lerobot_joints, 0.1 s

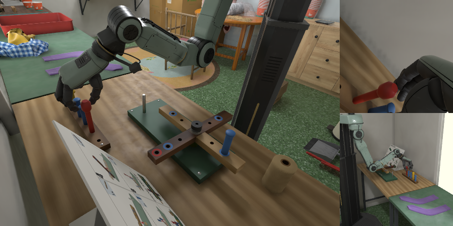R joints -62 15 104 -19 -80 -3, 418 478 112, 28 -15 -95, 58 82 4, 32, tips 20 30 149, 30 82 150, 8 82 150, -13 48 80. Torso joints 667. Base. Camera 23 869 448, 23 -77 -59, -94 -32 5
{"j1.pos": -61.6, "j2.pos": 14.8, "j3.pos": 104.2, "j4.pos": -19.3, "j5.pos": -80.5, "j6.pos": -2.6, "grip.pos": 28, "thumb_x.pos": 19.7, "thumb_y.pos": 30.4, "thumb_z.pos": 148.9, "index_x.pos": 30.4, "index_y.pos": 81.6, "index_z.pos": 150.4, "middle_x.pos": 8.4, "middle_y.pos": 82.3, "middle_z.pos": 149.7, "ring_x.pos": -13.4, "ring_y.pos": 48.0, "ring_z.pos": 79.5, "t1.pos": 667.2, "forward.pos": 0.0, "left.pos": 0.0, "turn_left.pos": 0.0}

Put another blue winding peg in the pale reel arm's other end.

{"j1.pos": -60.7, "j2.pos": 13.5, "j3.pos": 101.8, "j4.pos": -19.2, "j5.pos": -76.4, "j6.pos": -2.3, "grip.pos": 28, "thumb_x.pos": 19.9, "thumb_y.pos": 30.4, "thumb_z.pos": 148.8, "index_x.pos": 30.4, "index_y.pos": 80.8, "index_z.pos": 150.5, "middle_x.pos": 8.4, "middle_y.pos": 81.8, "middle_z.pos": 149.7, "ring_x.pos": -13.4, "ring_y.pos": 48.0, "ring_z.pos": 79.6, "t1.pos": 667.2, "forward.pos": 0.1, "left.pos": 0.0, "turn_left.pos": 0.0}
